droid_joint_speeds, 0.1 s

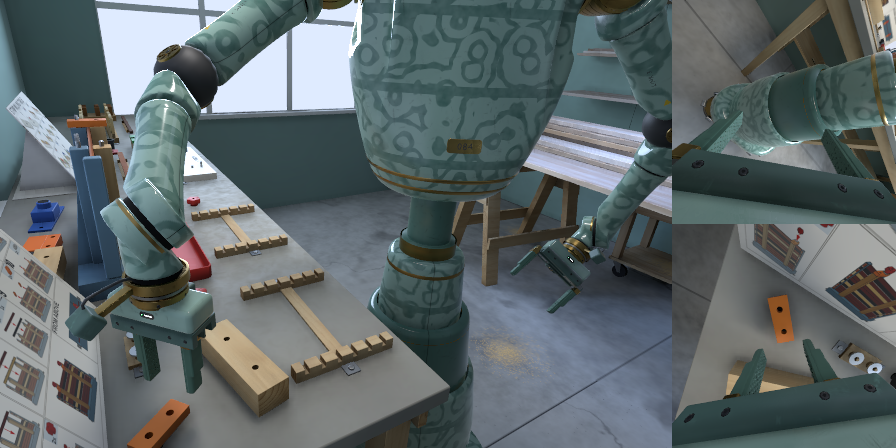R joints 39 46 -58 63 86 -79 53, 440 -419 869, -1 0 -100, -31 -95 0, 52. L joints 1 46 -111 57 -112 -62 38, -7 276 739, 30 -72 -62, -45 -68 58, 110. Torso joints 500. Base. Camera 847 -232 1258, -92 2 -39, 1 100 4

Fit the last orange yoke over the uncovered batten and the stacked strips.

[0.05, -0.10, 0.01, -0.21, 0.00, 0.02, 0.02, 0.53, 0.01, 0.00, 0.00, 0.01, 0.00, 0.01, 0.00, 0.00, 0.000, 0.000, 0.000, 0.00]
